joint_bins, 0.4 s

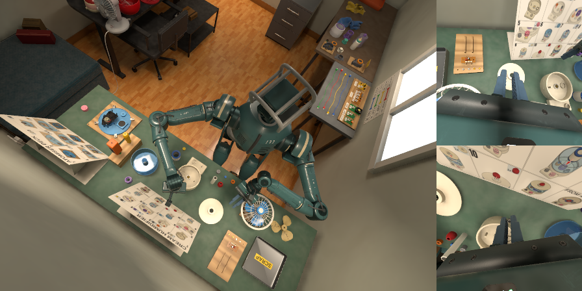R joints 88 52 -90 98 -92 88 23, 480 -261 127, 1 0 -100, 39 -92 0, 8. L joints 83 36 -78 133 -130 83 70, 430 34 231, 63 -31 -71, -43 -90 1, 13. Torso joints 379. Base. Camera 666 -154 1273, -42 0 -91, -39 90 18

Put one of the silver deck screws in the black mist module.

128 127 128 128 128 128 128 13 128 129 128 128 128 127 128 30 128 125 96 100
